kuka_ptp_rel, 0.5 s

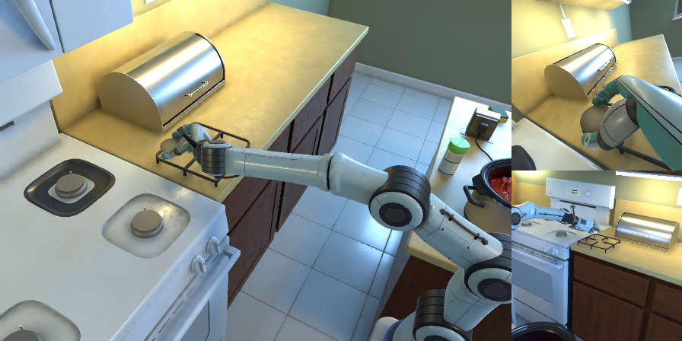R joints -93 -5 62 47 113 -38 -39, 307 849 79, -9 79 -61, 98 19 10, 67, tips 19 13 148, 28 95 149, 7 100 149, -11 49 71, -25 48 65. Camera -447 221 838, 68 32 -66, 47 -88 6

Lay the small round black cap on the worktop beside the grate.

PTP_REL {A1 9.30, A2 0.20, A3 -0.88, A4 0.82, A5 3.10, A6 3.55, A7 -5.29}
GRIP(52.4)
SET_thumb({thumb_x 1.6, thumb_y 0.1, thumb_z 0.0})
